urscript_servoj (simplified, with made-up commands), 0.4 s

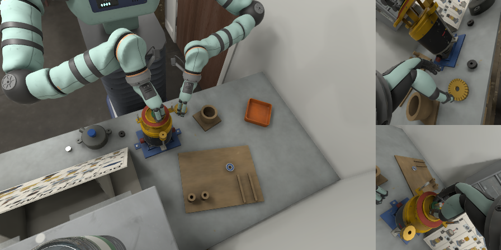R joints 70 32 -51 113 80 -122 110, 488 -19 202, 0 0 -100, 99 15 0, 16, tips 12 25 104, 19 54 105, 5 55 105. L joints 49 57 -63 126 53 -71 70, 416 111 60, -1 -2 -100, -83 55 0, 65, tips 13 0 105, 20 -77 105, 5 -78 105. Torso joints 229. Base. Camera 803 -100 760, -38 25 -89, 40 91 8
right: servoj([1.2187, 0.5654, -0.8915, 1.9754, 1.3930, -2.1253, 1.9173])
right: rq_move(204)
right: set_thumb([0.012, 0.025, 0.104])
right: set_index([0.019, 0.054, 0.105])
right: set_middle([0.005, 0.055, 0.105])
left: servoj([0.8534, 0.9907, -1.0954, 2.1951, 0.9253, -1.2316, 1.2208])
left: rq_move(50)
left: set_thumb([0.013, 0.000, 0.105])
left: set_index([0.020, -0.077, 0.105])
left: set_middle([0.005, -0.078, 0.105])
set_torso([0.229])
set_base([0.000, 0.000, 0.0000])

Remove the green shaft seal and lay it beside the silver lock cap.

right: servoj([1.2145, 0.5655, -0.8941, 1.9727, 1.3872, -2.1223, 1.9135])
right: rq_move(252)
right: set_thumb([0.017, 0.055, 0.090])
right: set_index([0.017, 0.038, 0.099])
right: set_middle([0.005, 0.041, 0.098])
left: servoj([1.0620, 1.0900, -1.1159, 2.0492, 1.3854, -0.9703, 0.6332])
left: rq_move(53)
left: set_thumb([0.013, -0.001, 0.105])
left: set_middle([0.005, -0.077, 0.105])
set_base([0.000, 0.000, 0.0002])
